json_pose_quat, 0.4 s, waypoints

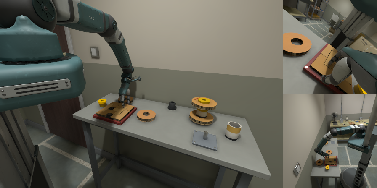R 408 320 43, 6 -11 -99, -81 -59 2, 29, tips 15 16 124, 15 77 126, 6 44 72. Base. Camera 113 -414 439, 45 81 -38, 87 -49 -1
{"arm": {"position": [0.408, 0.320, 0.043], "rotation": [0.037, 0.890, -0.452, 0.051], "gripper": 0.029, "thumb": [0.015, 0.016, 0.124], "index": [0.015, 0.077, 0.126], "middle": [0.006, 0.044, 0.072]}, "base": [0.000, 0.000, 0.000]}

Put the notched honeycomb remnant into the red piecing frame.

{"arm": {"position": [0.407, 0.318, 0.059], "rotation": [0.036, 0.887, -0.457, 0.054], "thumb": [0.016, 0.016, 0.124], "index": [0.015, 0.078, 0.126], "middle": [0.006, 0.043, 0.074]}}
